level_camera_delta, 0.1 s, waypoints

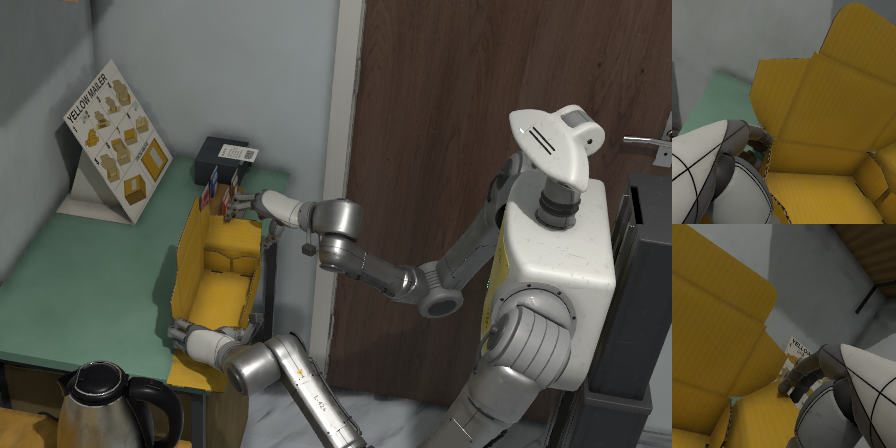R -94 1210 1639, -55 79 26, -72 -61 33, 71, tips 11 6 134, 25 94 135, 6 93 135, -11 43 72. L -138 1304 1438, 11 44 89, 99 -3 -10, 104, tips 9 10 131, 25 -125 126, 9 -125 129, -11 -118 128. Base. Camera 1347, 5 58 81, 100 -8 0

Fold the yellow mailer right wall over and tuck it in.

R498514484493496486494t501506500i500498500m500499500r500500500 L503508507499502500500t500465502i499518506m498516503r500503501 B500500500
